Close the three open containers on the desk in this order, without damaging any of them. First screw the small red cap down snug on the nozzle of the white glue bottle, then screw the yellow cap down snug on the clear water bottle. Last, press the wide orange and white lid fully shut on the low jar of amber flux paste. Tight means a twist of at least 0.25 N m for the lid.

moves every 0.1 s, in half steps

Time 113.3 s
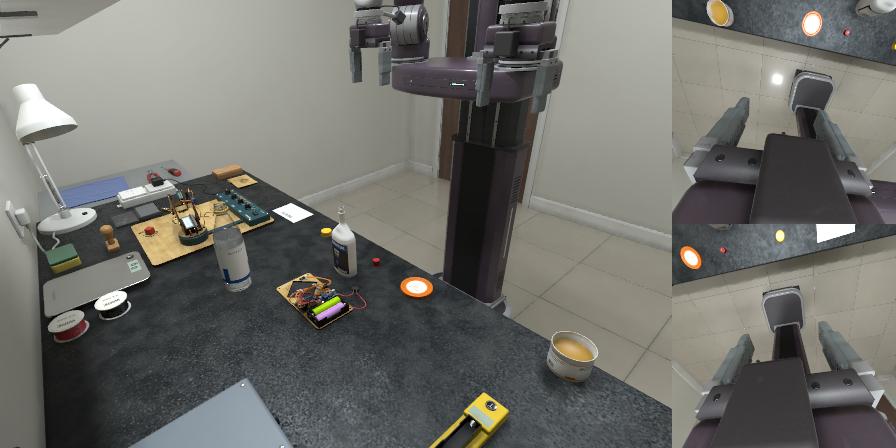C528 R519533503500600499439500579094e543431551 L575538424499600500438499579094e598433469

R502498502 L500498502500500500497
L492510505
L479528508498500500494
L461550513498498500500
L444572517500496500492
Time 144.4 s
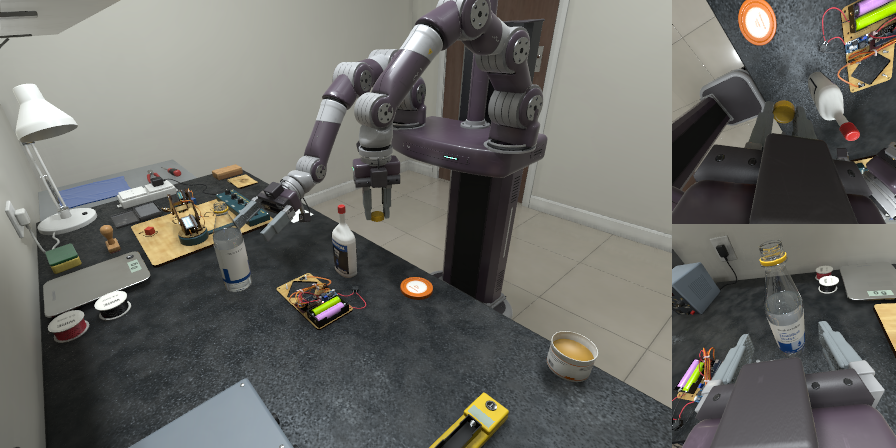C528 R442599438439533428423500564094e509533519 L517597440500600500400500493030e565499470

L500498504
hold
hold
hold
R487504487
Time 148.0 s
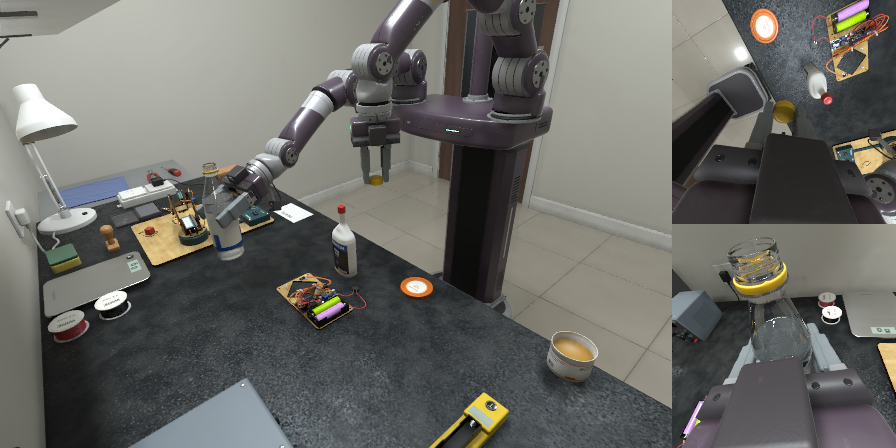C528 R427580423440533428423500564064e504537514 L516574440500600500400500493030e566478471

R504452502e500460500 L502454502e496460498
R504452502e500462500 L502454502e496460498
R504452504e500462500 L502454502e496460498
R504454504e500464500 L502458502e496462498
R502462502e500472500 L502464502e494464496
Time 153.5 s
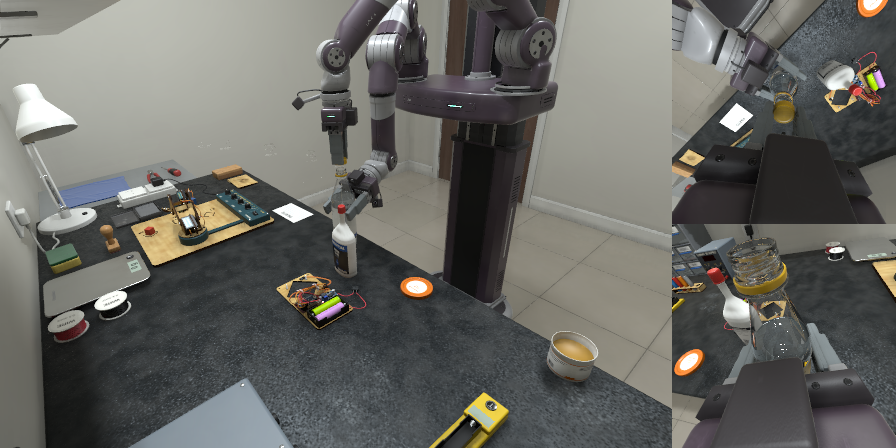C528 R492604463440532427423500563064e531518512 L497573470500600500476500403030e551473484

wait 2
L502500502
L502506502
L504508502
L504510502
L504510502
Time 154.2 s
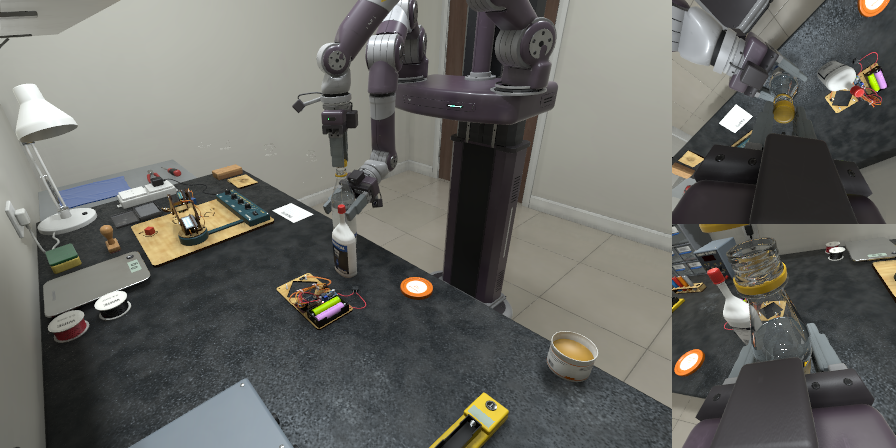C528 R492604463440532427423500563064e531518512 L498575470500600500476500403030e550474484

L502510502
L502508500
L502508500
L502508502
L502510502
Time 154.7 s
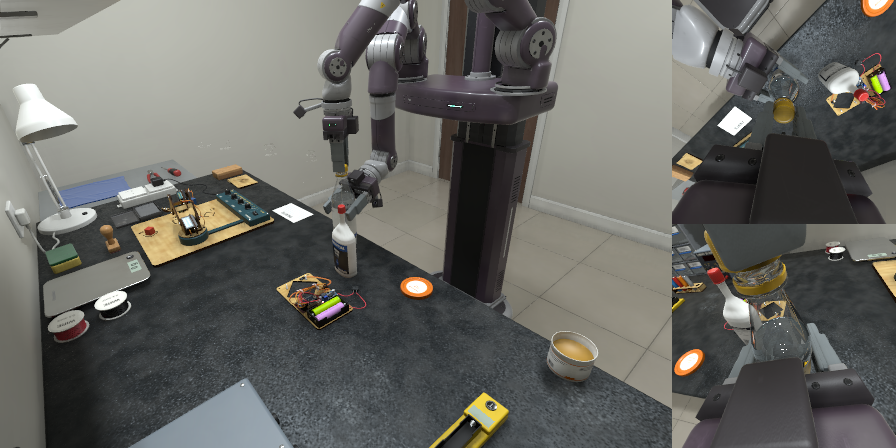C528 R492604463440532427422500563063e530518512 L498578470499600500476500403030e550476484

R502496500 L502496500
R502496500
hold
hold
hold
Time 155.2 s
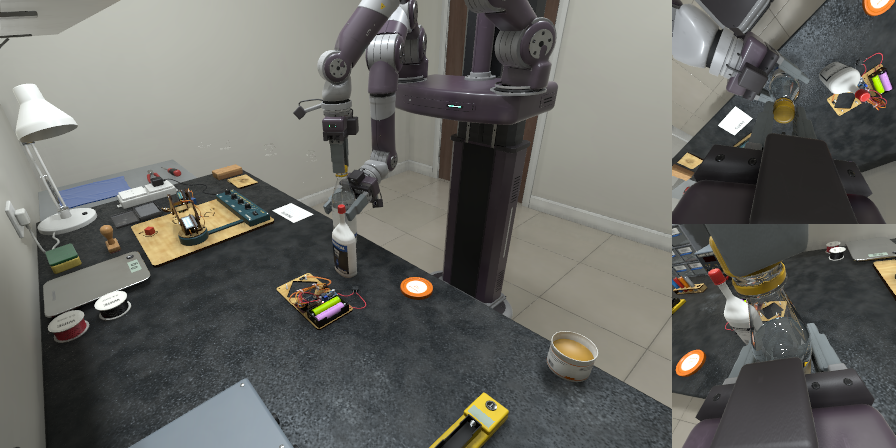C528 R492604463440532427423500563063e531518512 L498579470500600501476500403030e550476483

hold
L502496502498502500500
L502500502498524500500
L502502500500550500500
L502504502500578500500
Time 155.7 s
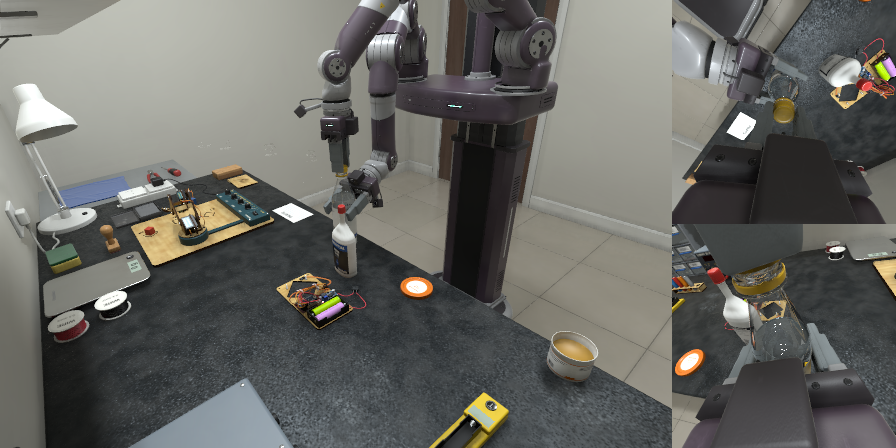C528 R492604463440532427423500563063e531518512 L498579470500600499458499409030e549476484

L502502502500596498500
L502502500498604500500
L502502500498606500500
L502500500498604500500
L500500500500606500500
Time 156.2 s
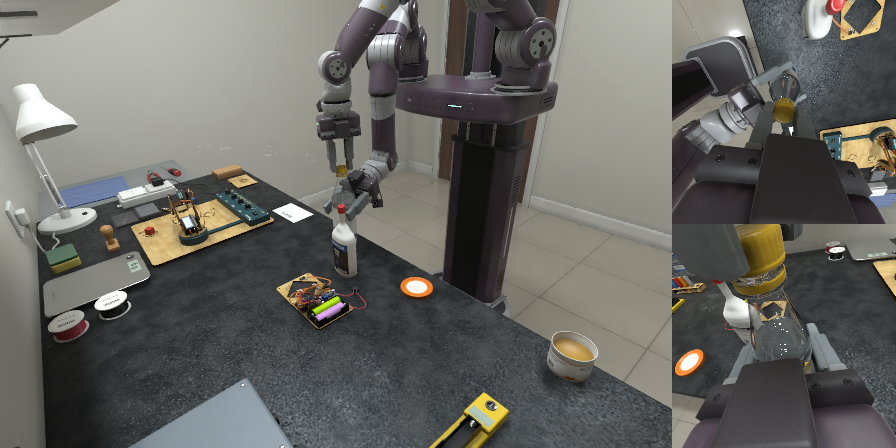C528 R492604463440532427423500563063e531518512 L498579471500600500401500485030e549476484

L500502500500606500500
L500500500500606500500
L502500502500606500500
L500500502500606500500
L500502502500604500500
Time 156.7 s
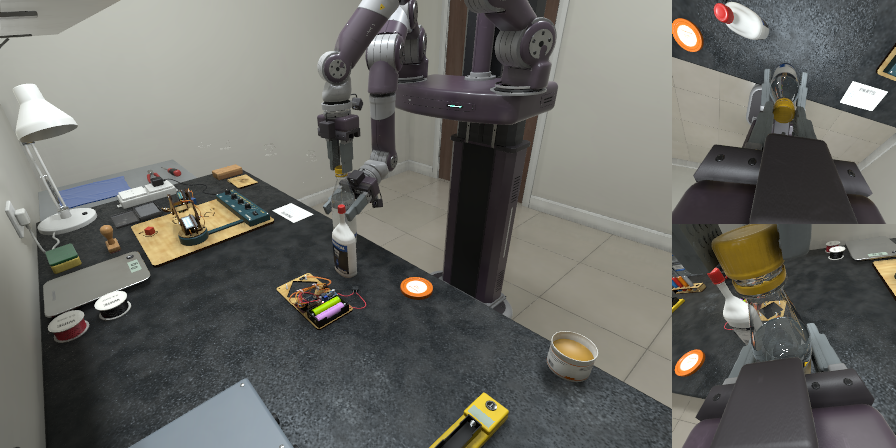C528 R492604463440533427423500564063e531518512 L498579470500600500428501570030e549476484

L500500502500606500500
L502500502500604500500
L502500502500606500500
L502500502500606500500
L500500502500604498500
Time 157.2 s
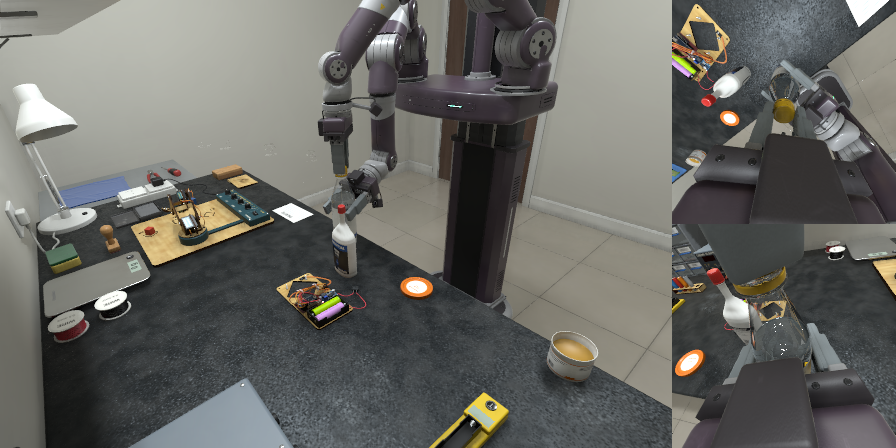C528 R492604463440532427423500563063e531518512 L498579470500600499533501595030e549476484

L500500502500606498500
L502500502500606498500
L502500502500596500500
L502500502500584500500
L502500502500572498500
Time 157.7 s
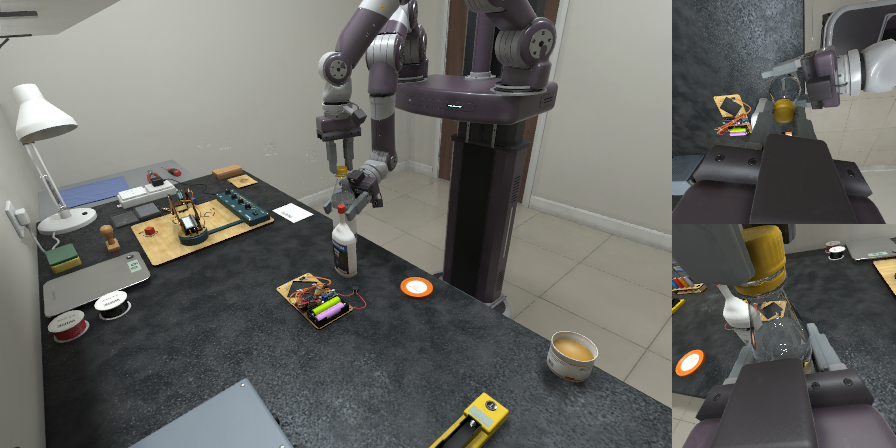C528 R492604463440532427423501563063e531518512 L498579470500600500596501529030e549476484

L502500502500556498500
L502500502500534500500
L502500502500512500500
hold
hold
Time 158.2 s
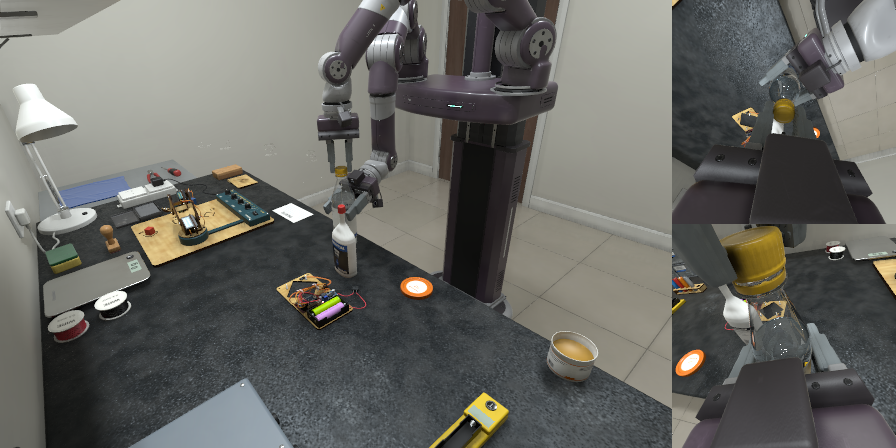C528 R492604463440532427423501563063e531518512 L498579470500600500600500501030e549476484

L502500502500510500500
L502500502500536500500
L502500502500554500500
L502500502500556500500
L502500502500546500500
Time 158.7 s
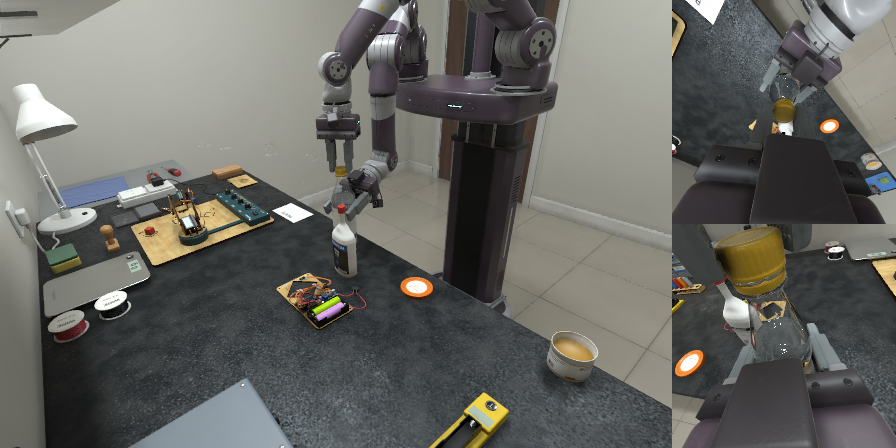C528 R492604463440532427423501564063e531518512 L498579470500600500596500472030e549476484

hold
R502496502500500500500 L502498502500486500500
hold
hold
hold
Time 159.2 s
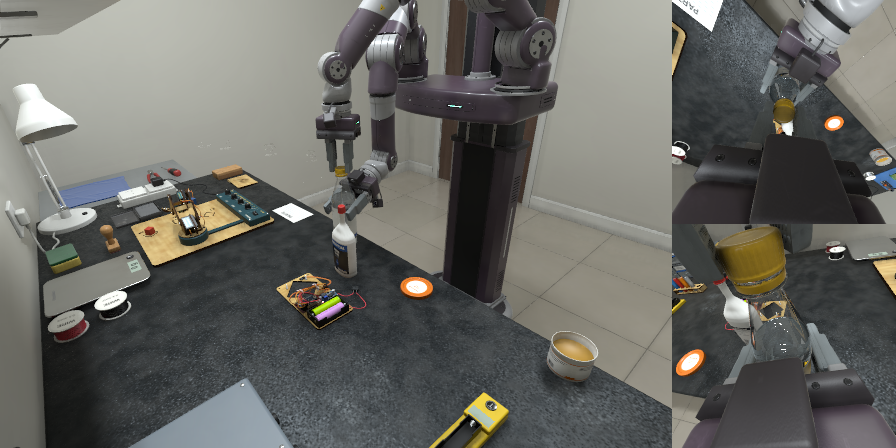C528 R492604463440532427423501563063e531518512 L498579470500600500594500465030e549476484

hold
L502498500500510500500
L502498500500524500500
L504498500500530500500
R502498500500496500500 L504498502498528500500
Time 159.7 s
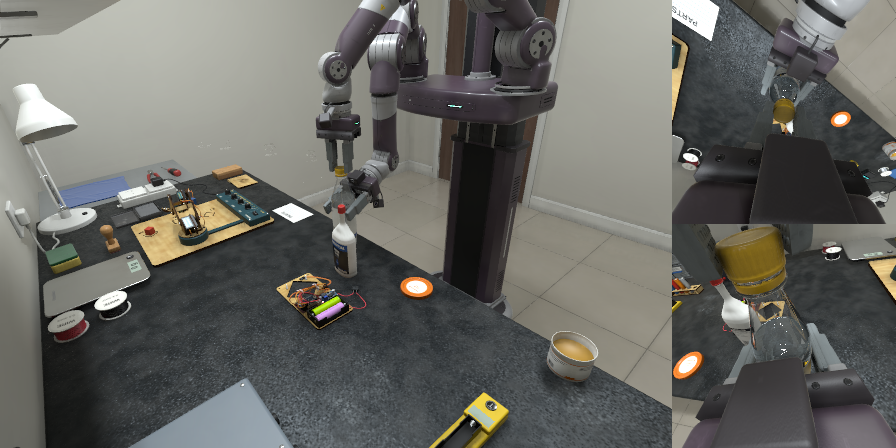C528 R492604463438532428424500565063e532518512 L498579470499600500588501453030e549476483

L502498502498518500500
hold
hold
R504496500500496500500 L502498500500504498526
hold
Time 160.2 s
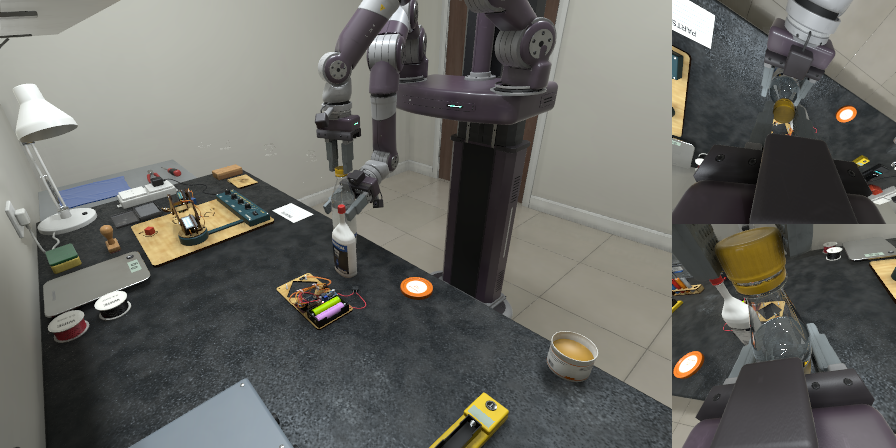C528 R492604463439533428424500565063e531518512 L498579470500600500585500447035e549476484

R502496500
L504498502
hold
L502498502
hold
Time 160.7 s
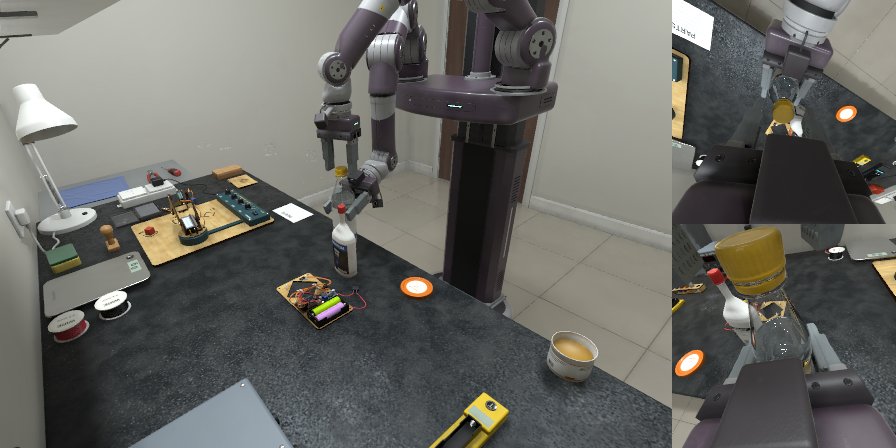C528 R492604463440532427423500564063e531518512 L498579470500600500584500446056e549476484

hold
L502474502498498500500
L504452498498492500503
L511454487500470500500
R502494502 L522468474500442500504
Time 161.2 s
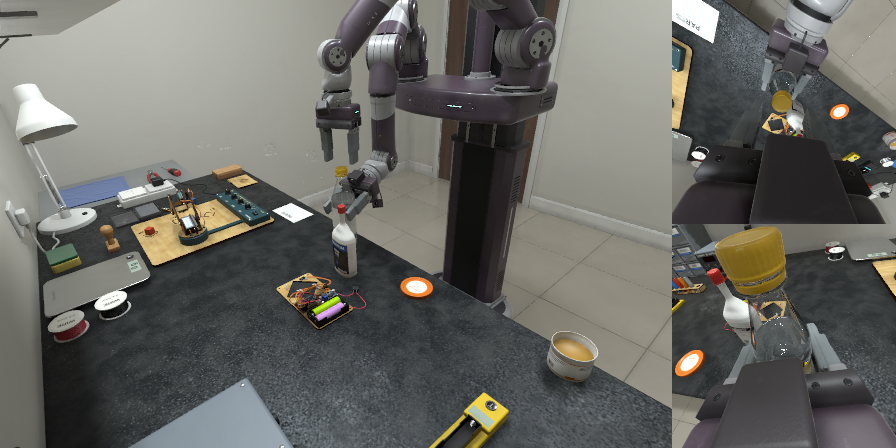C528 R492604463440532427423500564063e531518512 L499572469500600499589499455059e552472484

R500476500500502500500 L527486462500424500500
R496456498 L528500458500418500503
R475448486 L529506460500416500500
R452446472500502500500 L531506461498414500503
R439450465 L529506460498414500500
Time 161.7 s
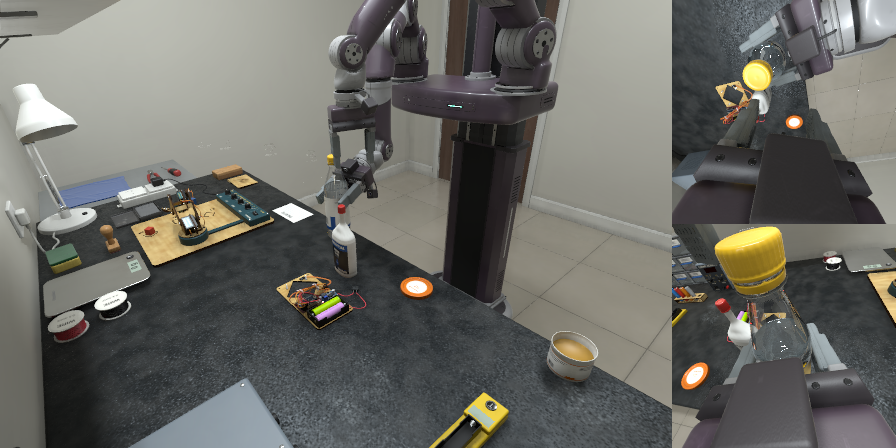C528 R487594459439533428424500565063e528508513 L506572458501600500595500532068e556470478

R431452460500502500500 L529506460498414500504
R429454458500502500500 L529506460498414500500
R431456460500502500500 L529504460498416500503
R431456460500502500500 L529504462500416500500
R431454460 L529506462500414500503
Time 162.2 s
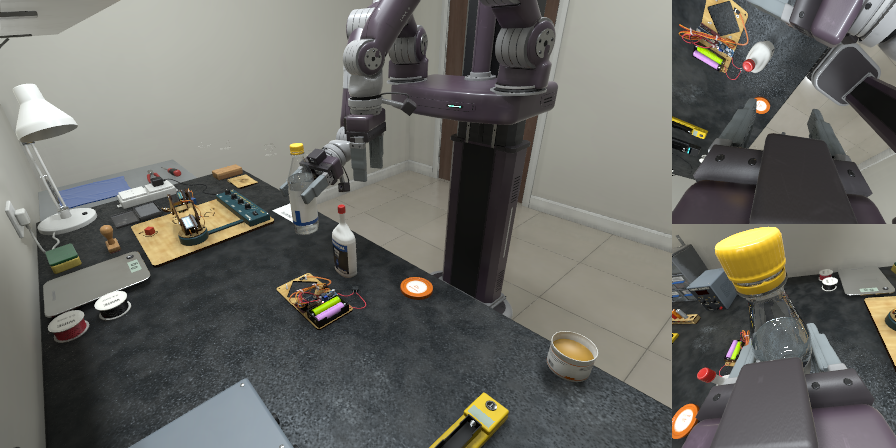C528 R466582447438533429425500566063e519502515 L514574446501600500539499592075e560470471

R431454460 L529506460498414500500
R431454460 L529506460498416502503
R431454460 L529506460498416504500
R433454460 L530506458498416506506
R433454460 L535506447493426511500
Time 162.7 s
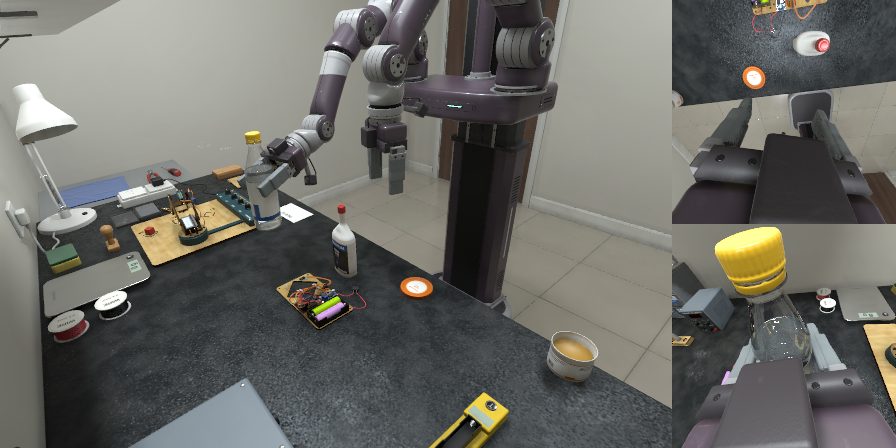C528 R446571435438533429425500566063e512503515 L522576434499600499458500591087e564471464

R433454460 L544508433491442513505
R437456463 L546510430489460515500
R443458467498498500500 L544510433487474513500
R458468476 L534506449489484509500
R473478488 L521502468494492505500
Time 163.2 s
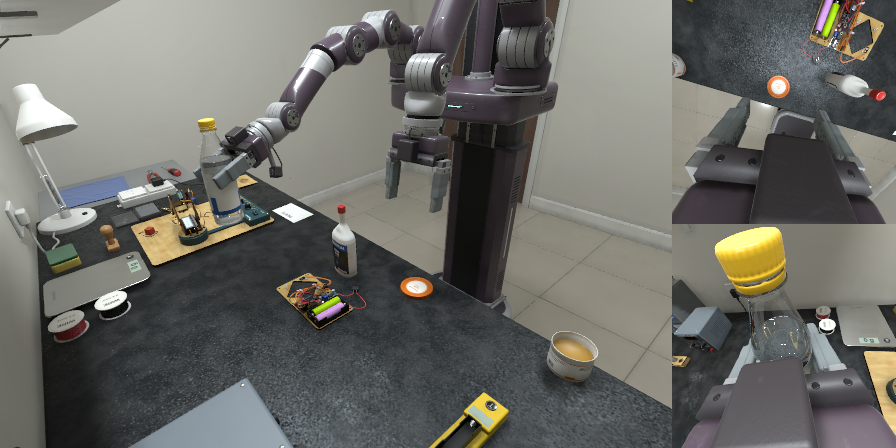C528 R429561425438533428424501565063e505512515 L533579416488599488428500569092e572470457

R488486497 L511500487496496502500
hold
R504494502
hold
R504496502
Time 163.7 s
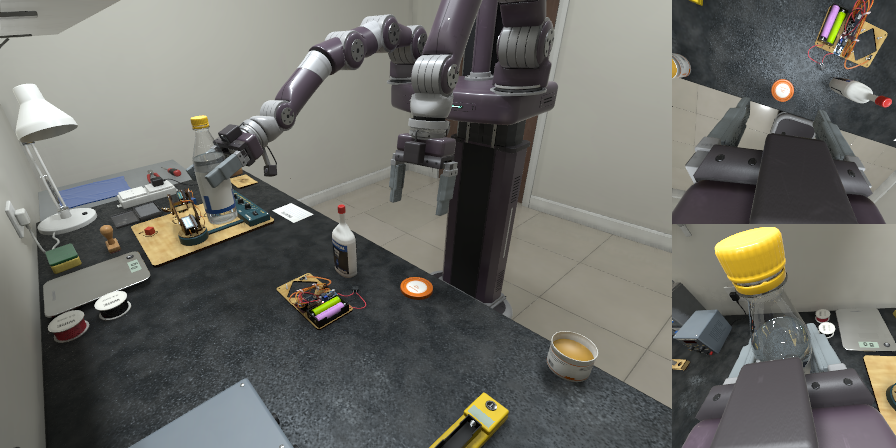C528 R427559424438533428424501565063e505514515 L534580414488598486427500568092e573471456

R504504504e500512500 L502504502e498508498
R502514504e500524500 L502516502e498520498
R502526502e498536498 L500530502e498534498
R502538502e498546498 L500540502e496542496
R502544504e500550500 L502544502e496544496
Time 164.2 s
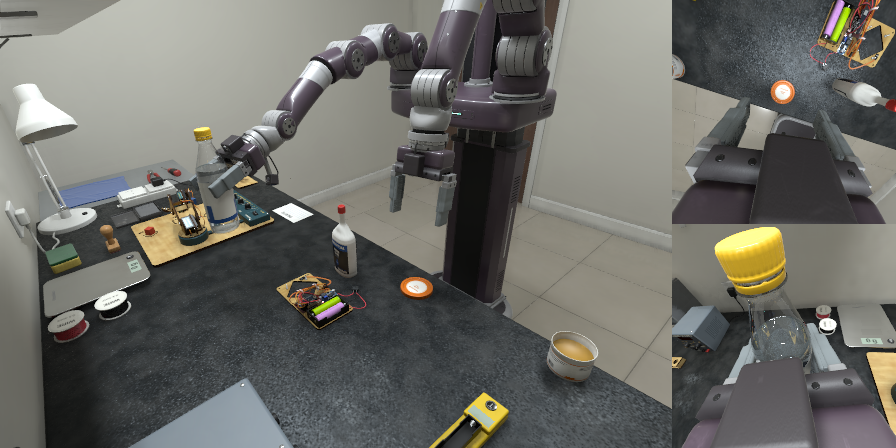C528 R428567424438533428424501565063e505521514 L534586414488598486427501568092e572477456

R502536504500500502500e500546500 L502540502e498542498
R504532504e500542500 L502534504e498540498
R504528504e500538500 L502530504e498536498
R502528504e498538500 L502530502e498536498
R502530502e498538500 L502532502e498536498
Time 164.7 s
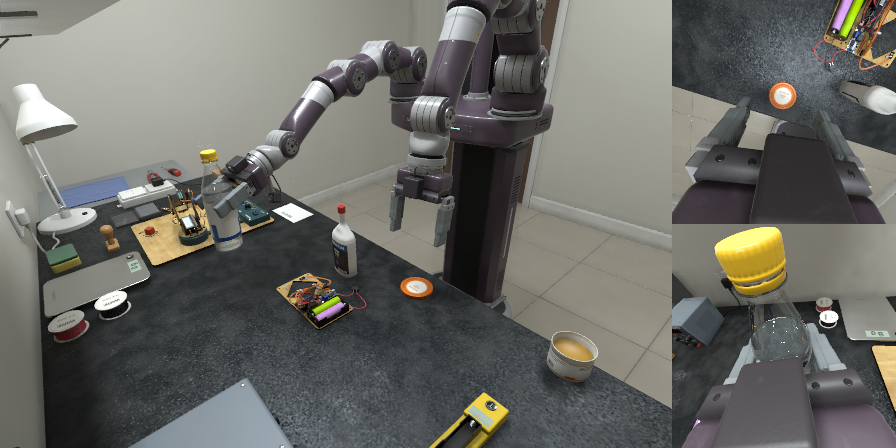C528 R427577424438532428424500565063e505531514 L534597414488598486427501568092e572487455

R502530502e500538500 L502532502e498536498
R504526504e500538500 L500530502e498536498
R504526504e500536500 L500528502e500534500
R502528504e498538500 L502530502e500536500
R502532504e498542500 L502534502e498538498
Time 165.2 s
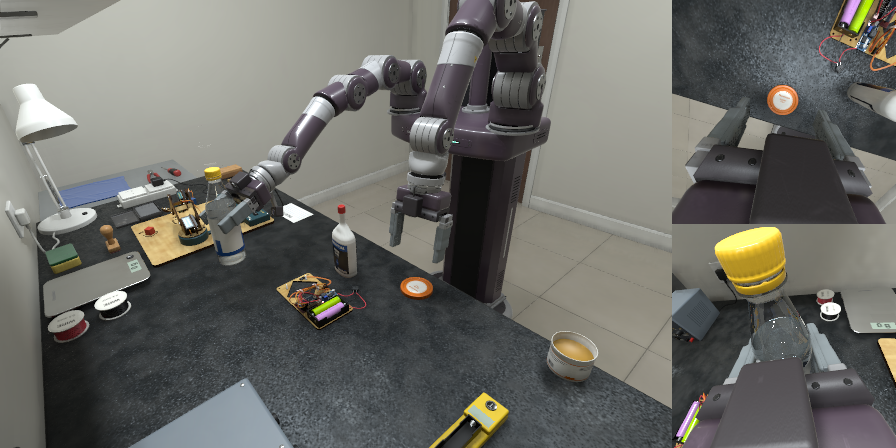C528 R428587424438532428424500565063e505541514 L534607414488598486427501568092e572497455

R502530502e498538500 L502532502e498536498
R502528502e500536500 L502530502e500534500
R504526504e500536500 L502528502e500534500
R504520504e500530500 L502522502e502530502
R502506502e500518500 L500508502e502520502
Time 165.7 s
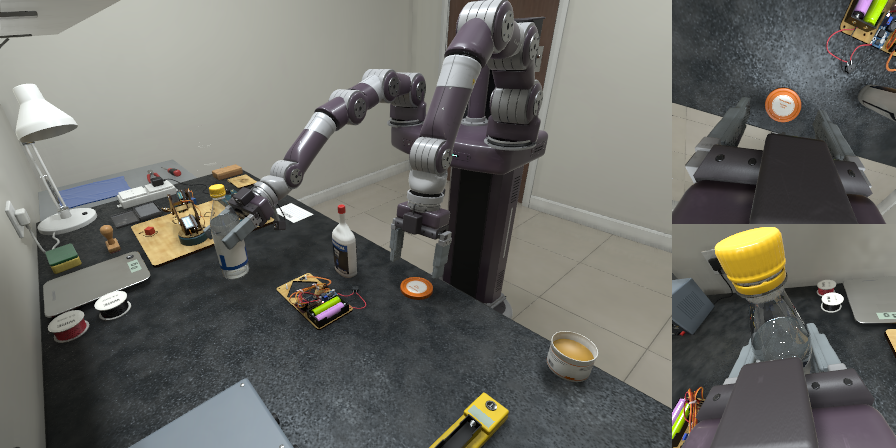C528 R428595424438532428424500565063e505550514 L534615414488598486427501568092e572506456

L500500502
hold
hold
hold
R502508502
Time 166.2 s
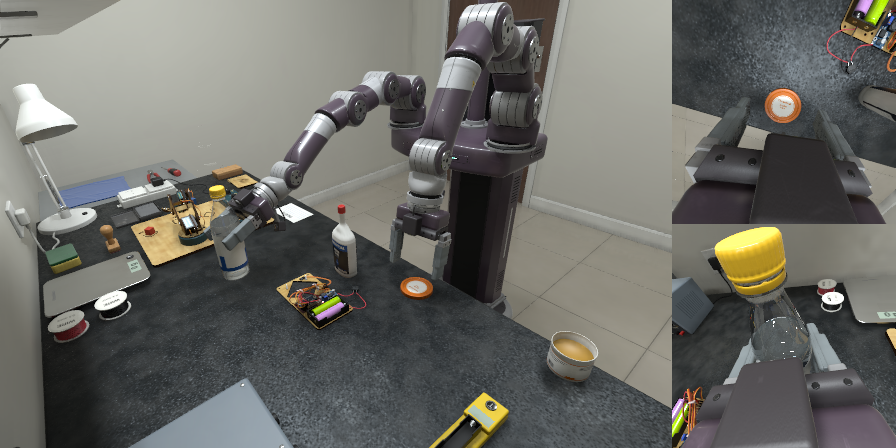C528 R428596424438532428424500565063e505550514 L534616414488598486427501568092e573507456

R504518500
R504522500
R504522500
R504518500
R504512502
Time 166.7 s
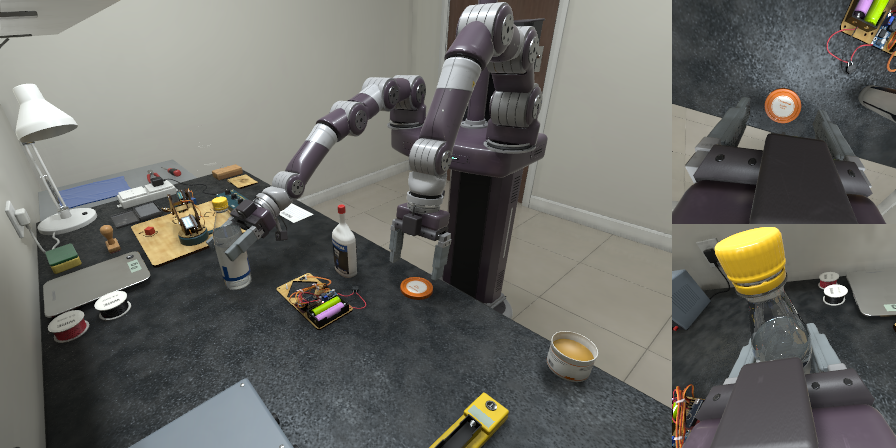C528 R428602423438532428424500565063e505557514 L534616414488598486427501568092e573507456

hold
hold
hold
hold
hold
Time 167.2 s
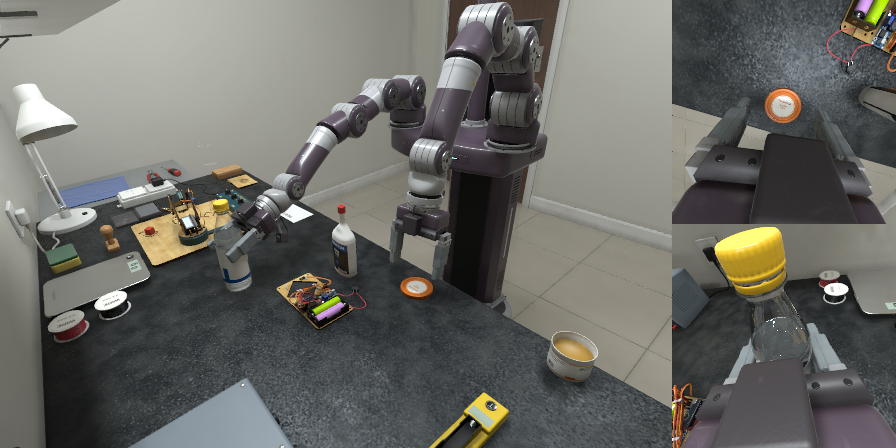C528 R428603423438532428424500565063e505558514 L534616414488598486427501568092e573507456

hold
hold
R502498504
R502500504
hold
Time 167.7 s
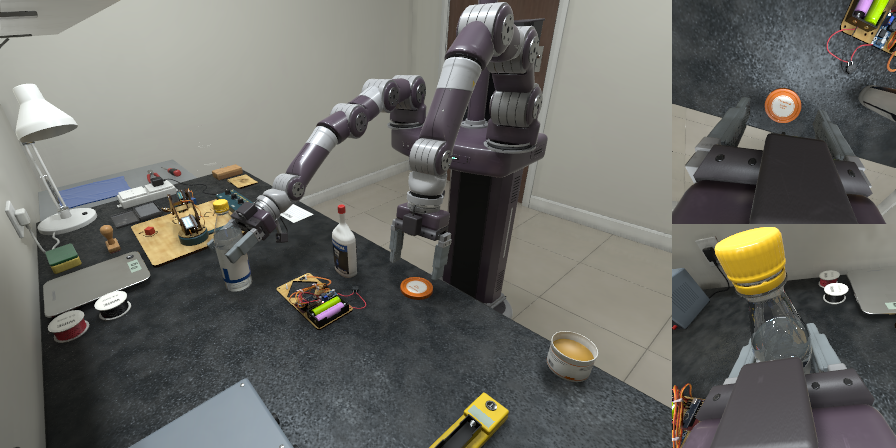C528 R428603423438532428424500565063e505558514 L534616414488598486427501568092e573507456

hold
R502496504
hold
hold
hold
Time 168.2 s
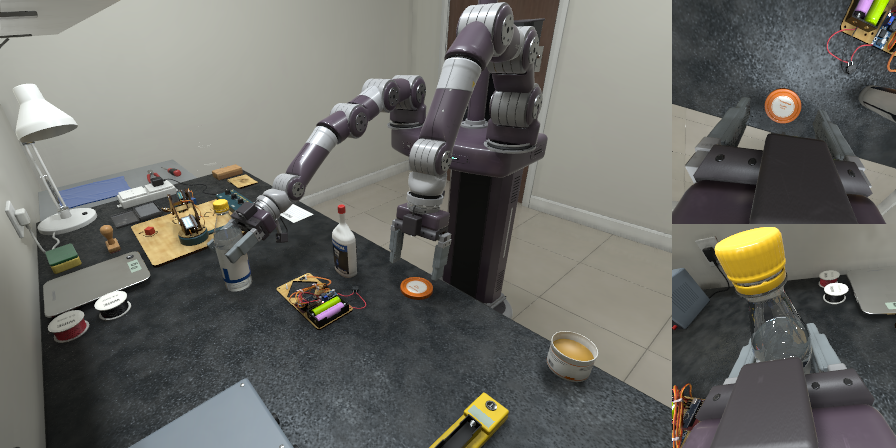C528 R428603423438532428424500565063e505558514 L534616414488598486427501568092e573507456

hold
hold
hold
hold
R502496504500500500531
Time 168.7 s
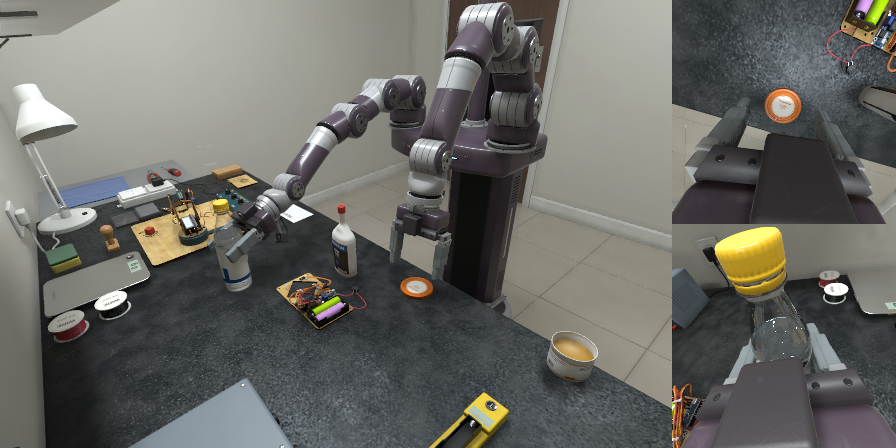C528 R428603423438532428424500565063e505558514 L534616414488598486427501568092e573507456

hold
hold
hold
hold
hold
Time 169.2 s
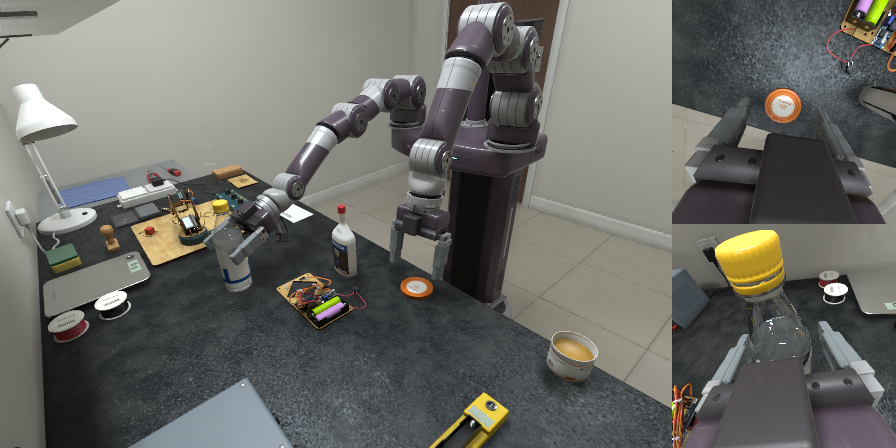C528 R428603423438532428424500565094e505558514 L534616414488598486427501568092e573507456

R504498504 L502500504
R513496515 L501518506500500502500
R524490528 L503538508
R535482541 L505544508
R542478550 L503542506
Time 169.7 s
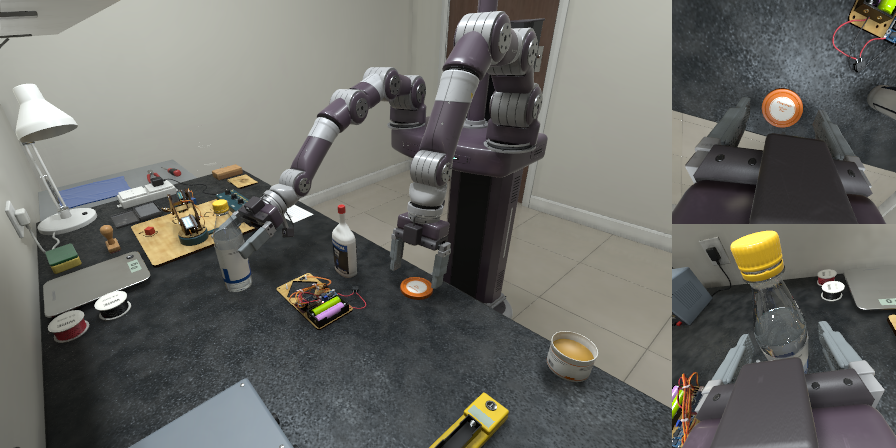C528 R433602429438532428424500565094e506547515 L534623415487598487427500568092e571511454

R542478548 L502534504
R537480541 L502526504
R526486530 L500516502
R516490521 L500508502
R507494513 L500502502
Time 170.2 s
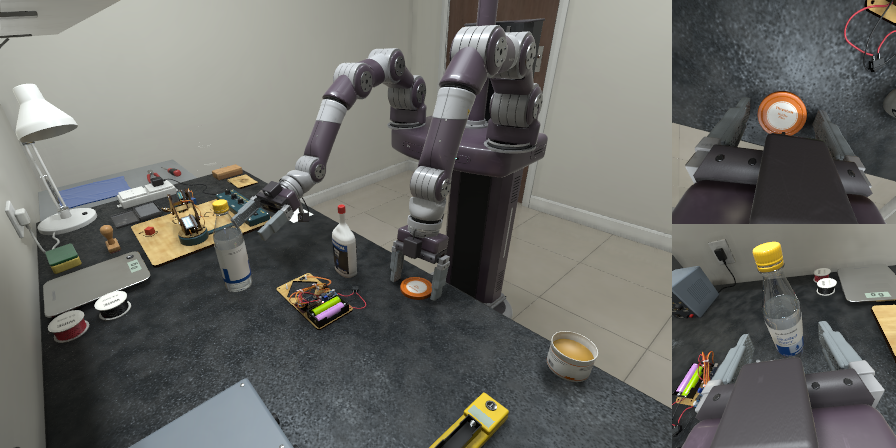C528 R441598438438532428424500565094e510533519 L534630415487598486427500568092e569516452

hold
hold
hold
L502498502500500500462
hold
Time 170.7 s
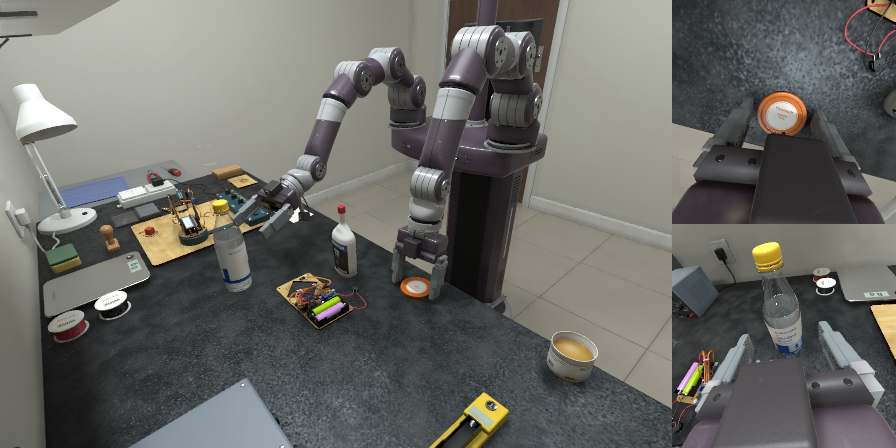C528 R441598439438532428424500565094e510532519 L534630415487598486427500568071e569516452

hold
R502498502
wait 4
R500498500
hold
hold
hold
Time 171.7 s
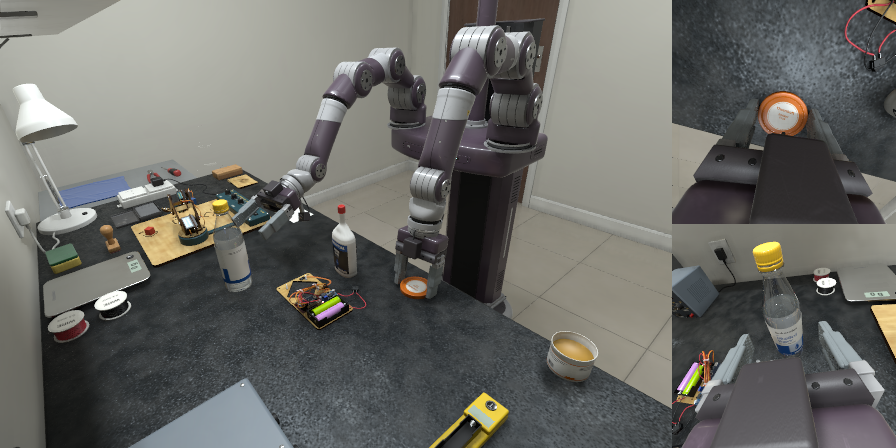C528 R441598439438532428424500565094e510533519 L535630415487598486427500568070e569516452

L502474500
L506450495
L526438474500492500500
L550436450500482500500
L568440430500474500500
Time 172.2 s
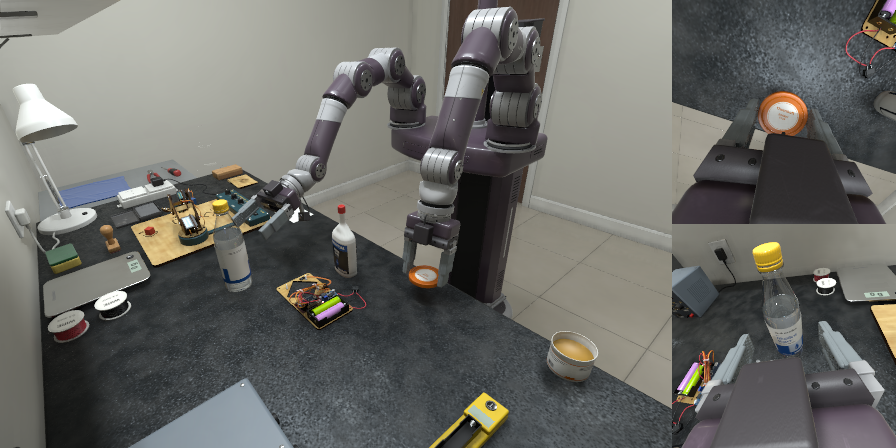C528 R441598439438532428424500565094e510532519 L540618409487598485423500563070e576508453

L577446416500472498500
L580454412500472498500
L584460411498472498500
L588466409498472500500
L586474409498472500500
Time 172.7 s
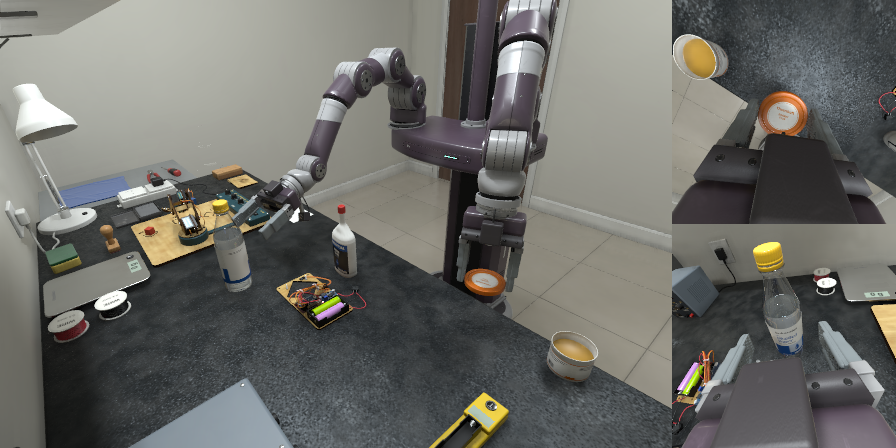C528 R441598439438532428424500565094e510533519 L562606385491598483409499541070e589506444

L586482407498474498500
L584490411498476498500
L575496422498480500500
L562498437498484500500
L544498456496488498500
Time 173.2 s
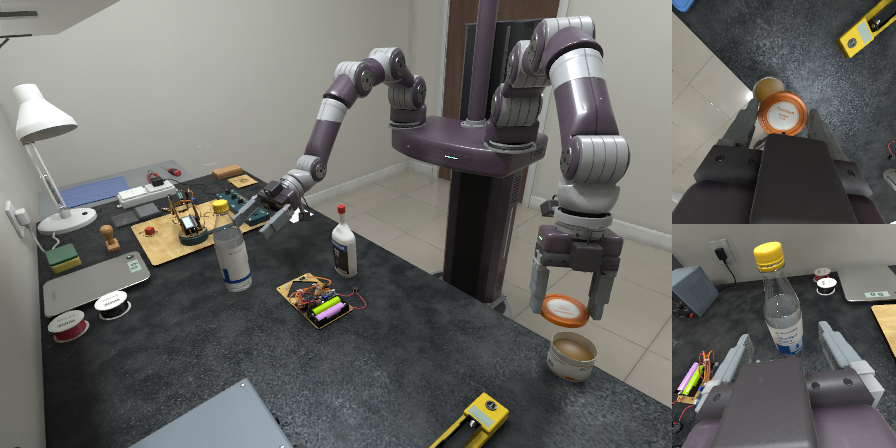C528 R442598438438532428424500565094e510532519 L583604362495598482402499522070e599515433

L526498474498492498500
L513498489498496500500
L504498496
hold
hold
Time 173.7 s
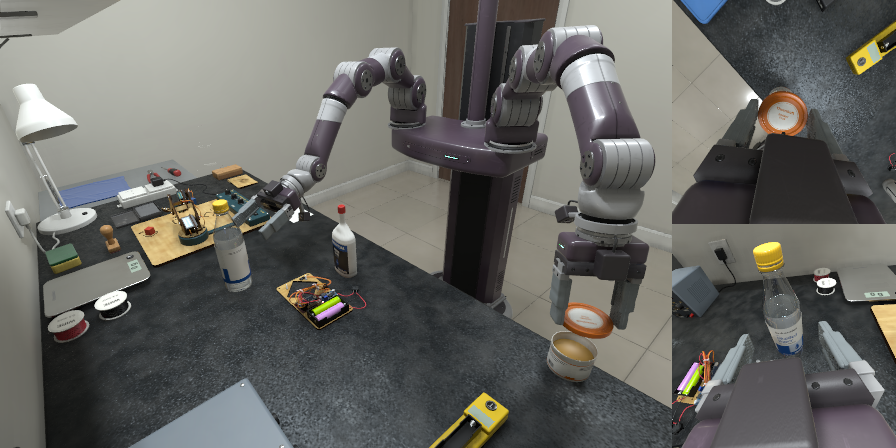C528 R441598439438532428424500565094e510533519 L586604358496598481402500518070e600518431

hold
hold
hold
L500498504
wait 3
L501516508
L503534510
L503540510
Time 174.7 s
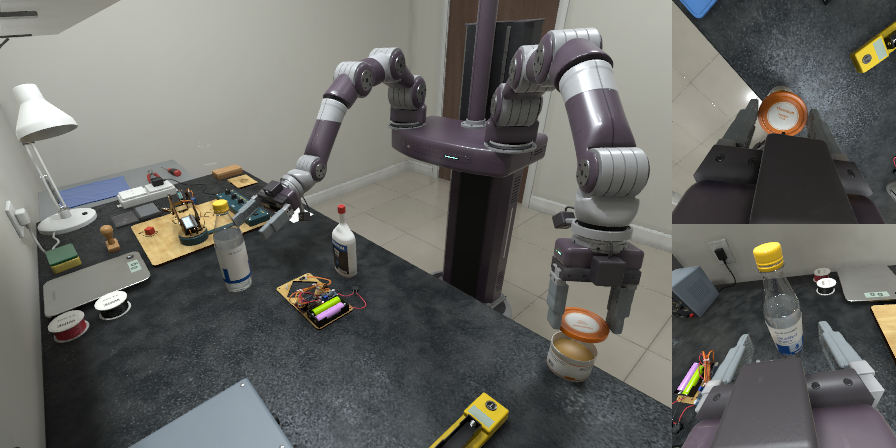C528 R441598439438532428424500565094e510533519 L587608359496598481402500518070e600519430

L501538510
L499534506
L500524504
L502510504
hold
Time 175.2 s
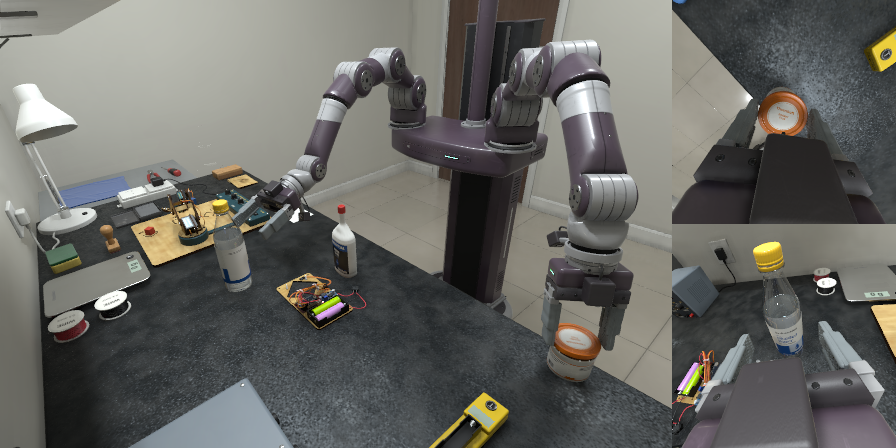C528 R441598438438532428424500565094e510533519 L587617360496598481402500518070e600523429

L500496502
hold
L500498502
L500502502
L500506502
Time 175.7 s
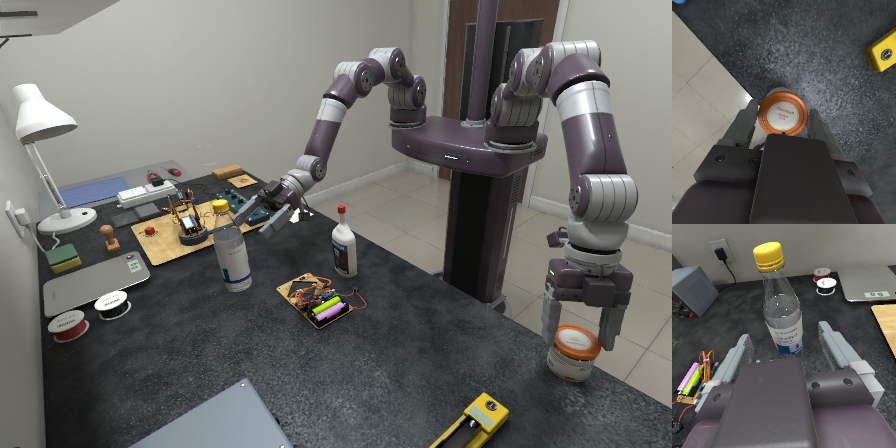C528 R441598439438532428424500565094e510533519 L587617359496598481402500518070e600524429

L502508502
L502508502
L500510502
L500514502
L500518504
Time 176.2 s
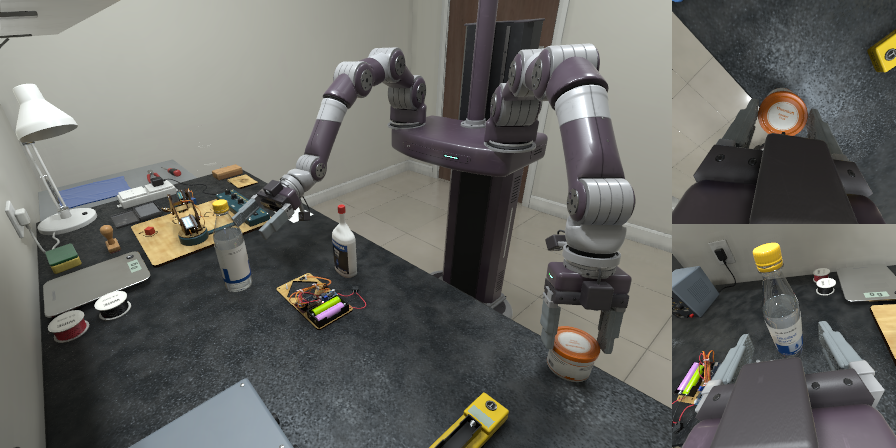C528 R441597439438532428424500565094e510533519 L587618359497598480402500518070e600525428

L500524504
L500528504
L500500500502500502500
L500500502
hold
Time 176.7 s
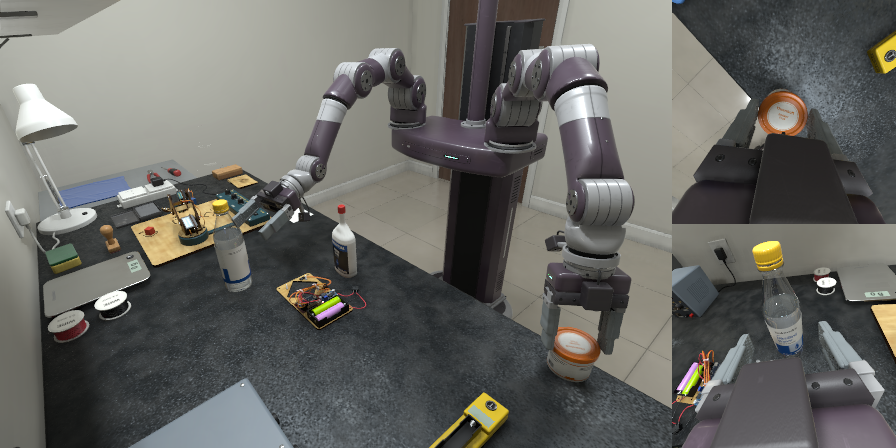C528 R441598438438532428424500565094e510533519 L587618359497598480402501518070e600525429

hold
hold
hold
L502502504
L501506506502502502500
L501512506
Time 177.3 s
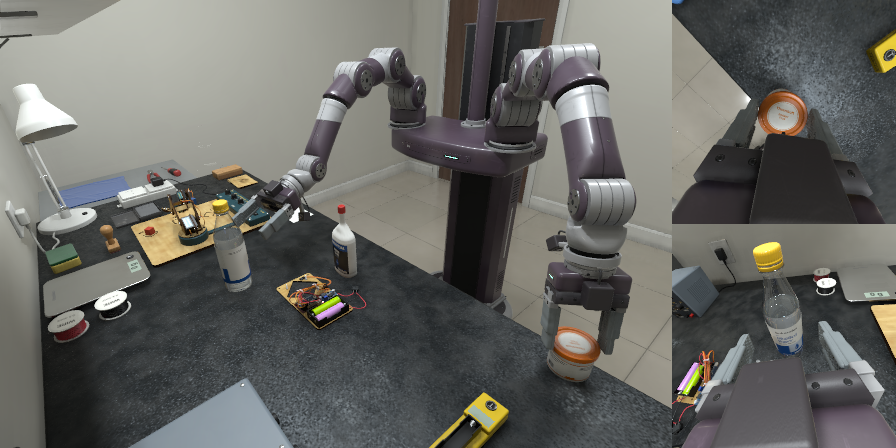C528 R441597439438532428424500565094e510533519 L587618359496598480402500518070e600525429

L501516506
L499522506
L499526506
L499530506
L499536506
